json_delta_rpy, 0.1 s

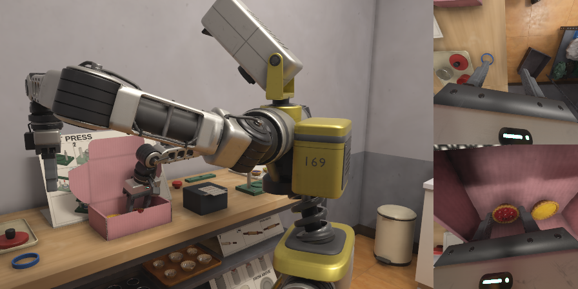R 513 4 23, 33 -8 -94, 24 97 0, 55. L 461 342 220, 0 0 -100, -78 63 0, 68. Base. Camera -198 823 434, 45 -88 -18, -89 -45 0

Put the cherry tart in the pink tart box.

{"right": {"grip": 0.61}}
